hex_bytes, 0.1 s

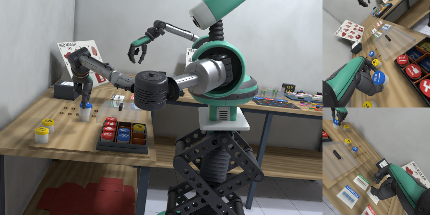R -97 254 1674, -1 100 0, -94 -1 -33, 16, tips 15 31 124, 24 62 125, 6 62 125, -10 40 66, -22 39 59. L -252 372 1203, -2 100 1, 4 1 -100, 25, tips 15 -19 124, 15 -73 126, 6 -44 64, -10 -41 57, -22 -41 52. Camera 1298, 4 28 96, 99 -13 0

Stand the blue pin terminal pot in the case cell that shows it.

800800800800800800D4C8008008008008008008008008008008008008008008008F27FF7F17FC80C8F2E4F800800800800800800800800800800800800800800800
